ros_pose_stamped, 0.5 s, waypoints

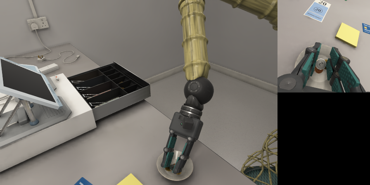R 608 298 41, 29 64 -71, 91 -41 0, 25. Camera 598 673 527, 21 -82 -53, -98 -19 -8
pose: {position: {x: 0.6083, y: 0.2984, z: 0.0413}, orientation: {x: -0.776, y: -0.502, z: -0.321, w: 0.205}}
gripper: {position: 0.0250}

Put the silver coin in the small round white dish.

pose: {position: {x: 0.6073, y: 0.2965, z: 0.0570}, orientation: {x: -0.776, y: -0.502, z: -0.322, w: 0.205}}
gripper: {position: 0.0485}
